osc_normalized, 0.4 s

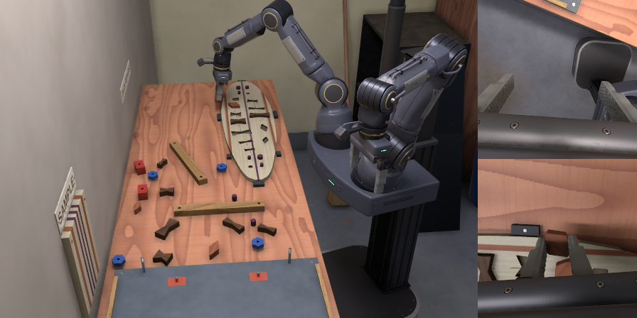R 384 -581 80, 14 -2 -99, -13 -99 0, 27. L 299 433 309, 0 0 -100, 0 -100 0, 110. Base. Camera 946 1376 1080, -26 -80 -54, -95 33 -2

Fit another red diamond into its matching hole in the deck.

[-0.450, -0.279, -0.061, 0.004, -0.001, 0.089, 0.72, 0.000, 0.000, 0.000, 0.000, 0.000, 0.000, -1.00, 0.000, 0.000, 0.000]
